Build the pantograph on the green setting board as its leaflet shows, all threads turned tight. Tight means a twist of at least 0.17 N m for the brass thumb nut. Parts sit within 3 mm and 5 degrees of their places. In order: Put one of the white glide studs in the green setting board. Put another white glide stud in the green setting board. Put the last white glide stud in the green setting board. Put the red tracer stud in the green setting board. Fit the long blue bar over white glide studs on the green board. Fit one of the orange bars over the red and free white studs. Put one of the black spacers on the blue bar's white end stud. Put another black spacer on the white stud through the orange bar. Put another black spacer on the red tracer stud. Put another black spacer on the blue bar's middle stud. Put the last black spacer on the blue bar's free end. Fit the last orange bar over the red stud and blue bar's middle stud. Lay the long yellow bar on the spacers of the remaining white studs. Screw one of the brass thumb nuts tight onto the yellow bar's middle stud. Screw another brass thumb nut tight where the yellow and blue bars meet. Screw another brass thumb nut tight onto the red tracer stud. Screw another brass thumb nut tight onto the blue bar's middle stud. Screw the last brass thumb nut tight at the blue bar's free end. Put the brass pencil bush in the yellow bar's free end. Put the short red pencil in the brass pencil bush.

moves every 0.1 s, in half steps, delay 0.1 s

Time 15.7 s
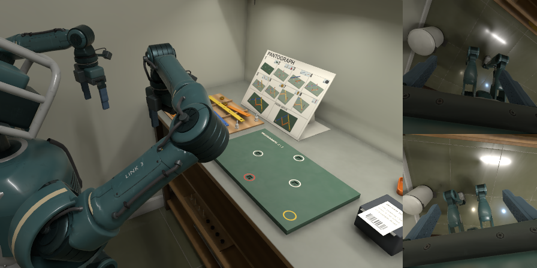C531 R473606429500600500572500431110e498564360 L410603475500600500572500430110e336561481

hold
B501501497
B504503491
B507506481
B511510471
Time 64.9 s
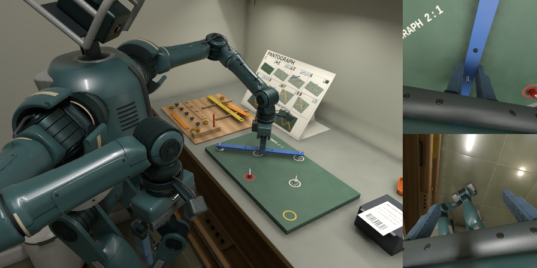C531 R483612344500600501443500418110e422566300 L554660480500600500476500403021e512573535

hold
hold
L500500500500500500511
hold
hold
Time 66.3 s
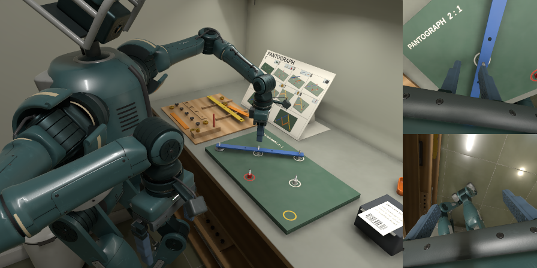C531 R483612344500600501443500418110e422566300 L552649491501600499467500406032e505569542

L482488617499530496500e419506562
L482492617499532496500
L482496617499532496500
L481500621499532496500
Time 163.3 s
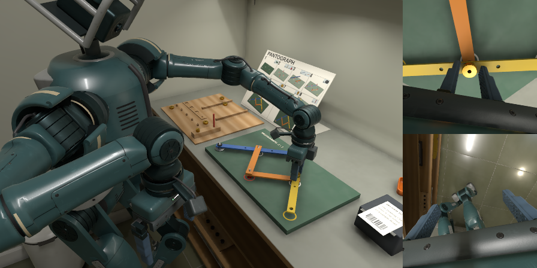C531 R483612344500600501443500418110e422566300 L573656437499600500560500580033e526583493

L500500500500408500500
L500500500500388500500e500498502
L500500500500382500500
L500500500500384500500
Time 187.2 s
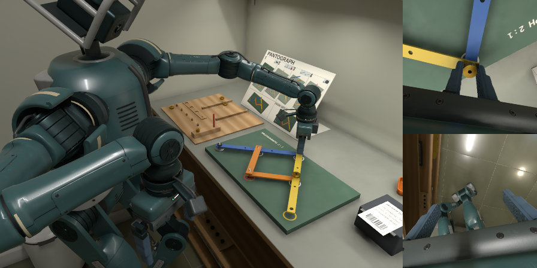C531 R483612344500600501443500418110e422566300 L586655472500600500531500595023e523583510

hold
hold
L500498500500474500500
L500498500500428500500
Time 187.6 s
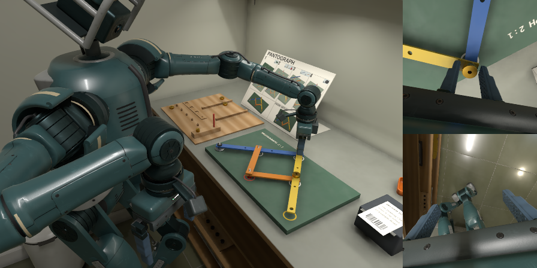C531 R483612344500600501443500418110e422566300 L586656472500600500531500595033e523583510

L500500500500394500500e500496500
L500500500500384500500
L500498500500384500500
L500500500500384500500e503496496
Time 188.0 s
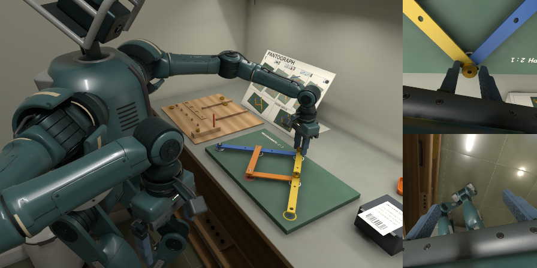C531 R483612344500600501443500418110e422566300 L586656472500600500463500593033e523583510

L500500500500384500500
L500498498500384500500
L500500500500384500500
L502500500500384500500e498496500
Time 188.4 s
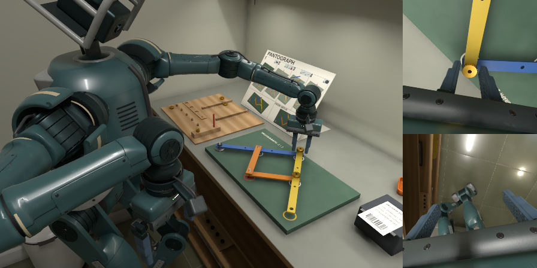C531 R483612344500600501443500418110e422566300 L586655472500600500405500531033e523583510

L500500500500384500500
L500500500500384500500
L500500500500386500500e503496496
L500500500500384500500
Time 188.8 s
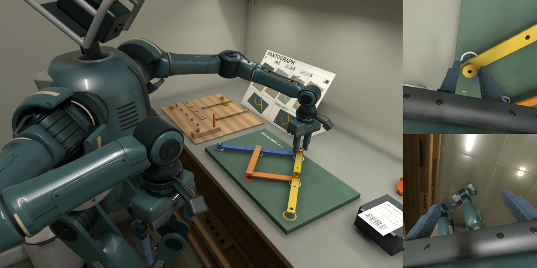C531 R483612344500600501443500418110e422566300 L587655472500600501415500447033e523583509

L500498498498384500500
L498500502498384500500e501498504
L500500502500384500500
L500500500500384500500
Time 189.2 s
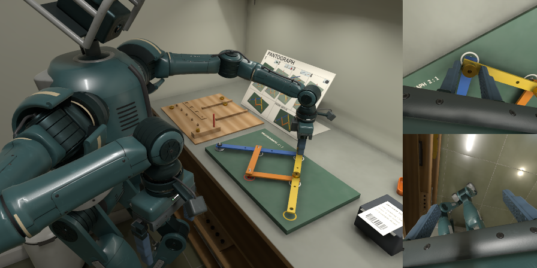C531 R483612344500600501443500418110e422567300 L586655472500600500498500400033e523582510

L500500498500384500500e501494496
L500500500500386500500
L500500500500384500500
L500502500500382500500
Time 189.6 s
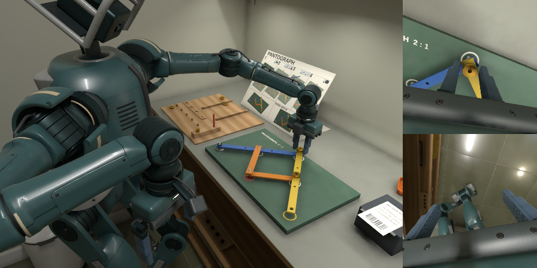C531 R483612344500600500443500418110e422566300 L587655472500600501568500426033e524581509

L500500500498384500500e502494500
L500500500498384500500
L500498500500384500500
L500500500500386500500
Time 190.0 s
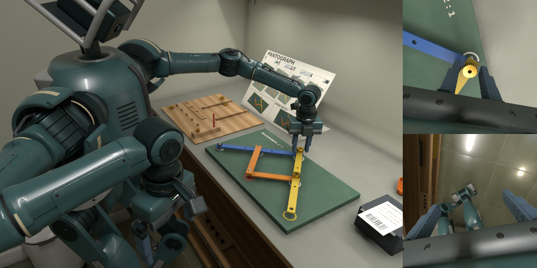C531 R483612344500600501443500418110e422566300 L587655472500600500599500517033e524581509

L500500500500410500466
L500500500500456500500
L500500500
hold
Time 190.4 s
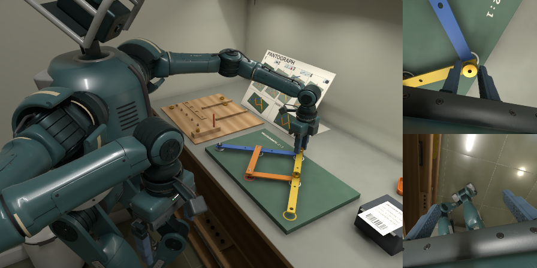C531 R483612344500600501443500418110e422566300 L587655472500600500577500563025e523581509

L500500500500500500500
hold
L500500500500526500500e500496500
L500500500500574500500
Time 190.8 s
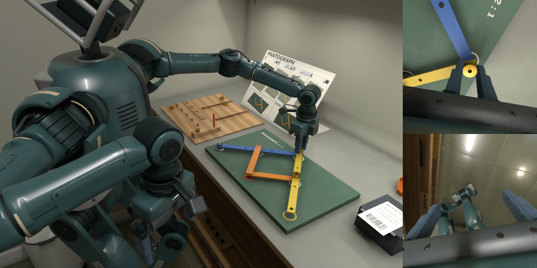C531 R483612344500600501443500418110e422566300 L587655472500600500579500562023e523581509

L500500500500606500500
L500500500500616500500e500500500
L500500500500616500500
L500500500500614500500
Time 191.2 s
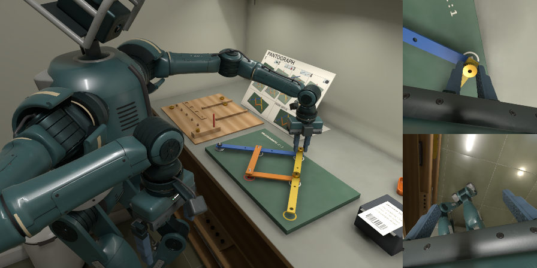C531 R483612344500600501443500418110e422566300 L587655472500600500599500488023e524581509

L500500500500616500500e500500500
L500500500500616500500
L500500500500616500500
L500500500500616500500e500502500
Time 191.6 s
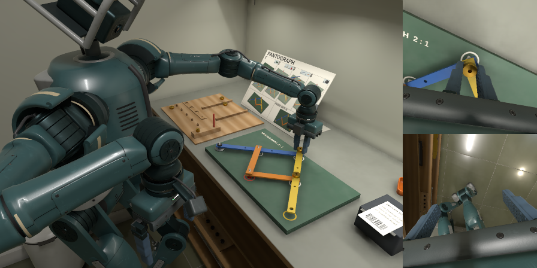C531 R483612344500600501443500418110e422566300 L587655472500600500555500417023e523582509

L500500500500618500500
L500500500500616500500e503498496
L500500500500616500500
L500500500500618498500
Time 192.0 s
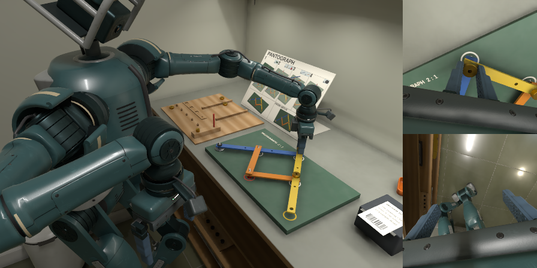C531 R483612344500600501443500418110e422566300 L587655472499600500470500404023e523582509

L500500500500616498500
L500500500500614500500e503498496
L500500500500616500500
L500500500500616500500
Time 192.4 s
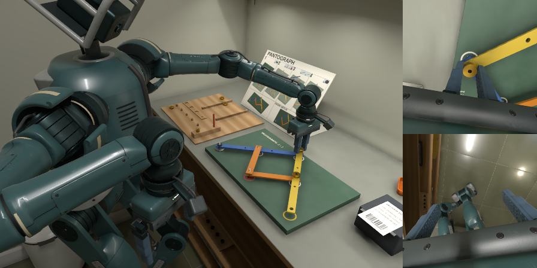C531 R483612344500600501443500418110e422566300 L586655472500600500407500462023e523582509

L500500500500616500500
L500500500500616500500e500500500
L500500500500614500500
L500500500500616500500e498498502
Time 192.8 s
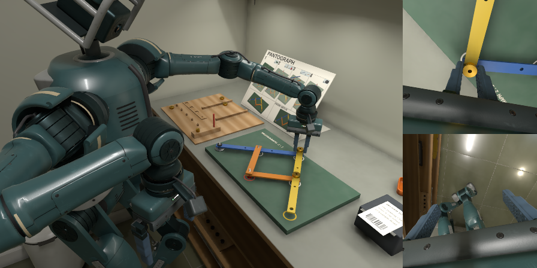C531 R483612344500600501443500418110e422566300 L586655472500600500412500547023e523583509

L500500500500618500500
L500500500500616500500
L500500500500616500500e498498502
L500500500500618500500
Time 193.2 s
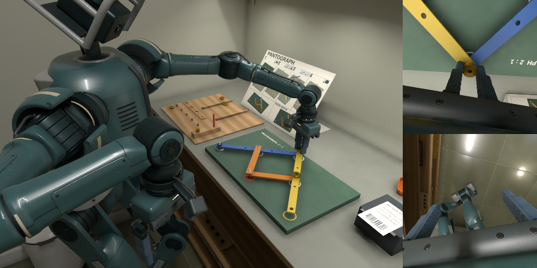C531 R483612344500600501443500418110e422566300 L587655472500600500480499598023e523583509

L500500500500590500500
L500500500500542500500
hold
hold
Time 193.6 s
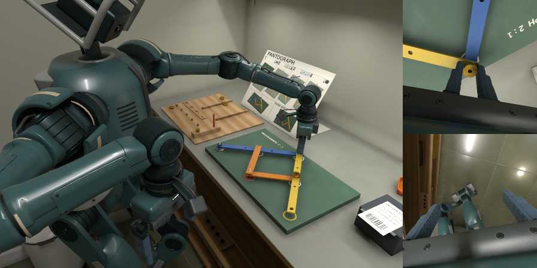C531 R483612344500600501443500418110e422566300 L587655472500600501531500595023e523583509

L500500500500500500510
hold
hold
hold
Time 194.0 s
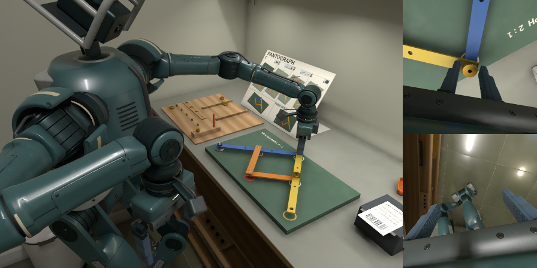C531 R483612344500600501443500418110e422566300 L587655472500600501532500595033e523583509

L500500500500492500500
L500500500500452500500e498494502
L500500500500408500500
L500500500500386500500
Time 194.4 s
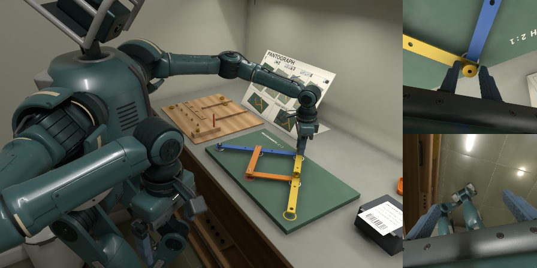C531 R483612344500600501443500418110e422566300 L586655472500600500507500600033e523583509

L500502500500384500500e498498502
L500500500500382500500
L500498500500384500500
L500500500500386500500e500496500
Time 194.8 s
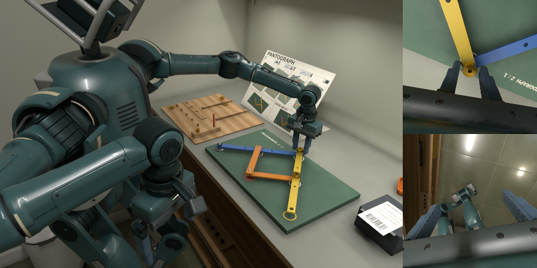C531 R483612344500600501443500418110e422566300 L586655472500600500427500569033e523583509

L500500500500384500500
L500500500500384500500
L500500500500384500500e500498500
L500500500500384500500
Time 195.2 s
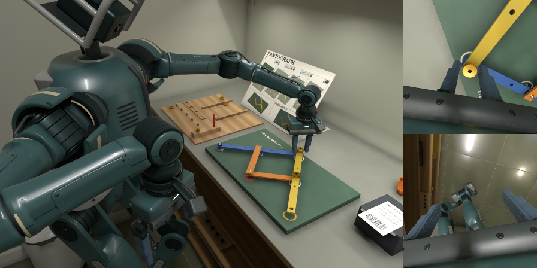C531 R483612344500600501443500418110e422566300 L586656472500600500401500488033e523583510

L500500500500386500500
L500500500500382502500e501494496
L500500500500384500500
L500498498500384500500
